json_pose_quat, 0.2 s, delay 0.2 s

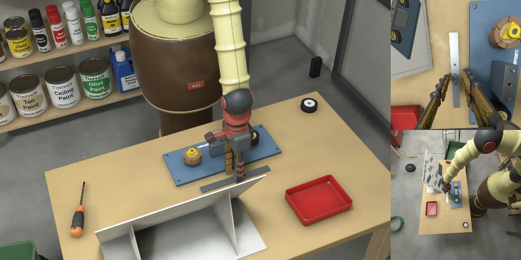R 579 16 44, 1 0 -100, -100 -9 -1, 34. Base. Camera 1492 -328 1166, -70 17 -70, 28 96 -4
{"arm": {"position": [0.579, 0.016, 0.044], "rotation": [0.003, -0.739, 0.674, -0.003], "gripper": 0.034}, "base": [0.000, 0.000, 0.000]}

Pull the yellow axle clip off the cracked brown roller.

{"arm": {"position": [0.546, -0.020, 0.102], "rotation": [0.002, -0.739, 0.674, -0.002], "gripper": 0.044}}
